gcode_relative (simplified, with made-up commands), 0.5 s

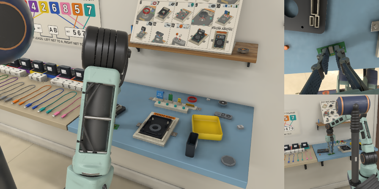R 375 295 31, -2 0 -100, 41 -91 -1, 18. Base. Camera -148 -317 578, 68 56 -48, 63 -77 -1

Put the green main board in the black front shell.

G91 G1 X-0.5 Y0.4 Z-4.4 A-0.1 B-0.2 C0.0 S17.9
